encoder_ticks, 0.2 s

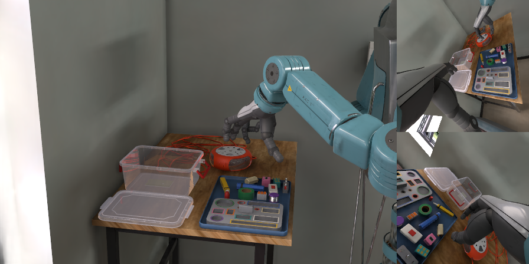R joints 14 11 -23 128 3 -95 18, 426 -132 140, 0 0 -100, 99 17 0, 24, tips 15 20 124, 15 74 125, 6 43 74. L joints 32 58 -25 131 66 -74 6, 406 218 224, 0 0 -100, -71 71 0, 96, tips 15 36 106, 21 -129 107, 4 -130 108. Torso joints 322. Base. Camera 316 1263 598, 19 -93 -30, -98 -20 1
2207,2169,1784,3505,2079,970,2248,24,15,20,124,15,74,125,6,43,74,2409,2712,1760,3544,2797,1207,2121,96,15,36,106,21,-129,107,4,-130,108,322,0,0,2048

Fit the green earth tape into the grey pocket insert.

2203,2173,1789,3508,2084,973,2247,24,15,20,124,15,74,125,6,43,74,2414,2707,1756,3548,2791,1200,2127,96,15,37,107,21,-129,107,4,-131,108,322,5,11,2053
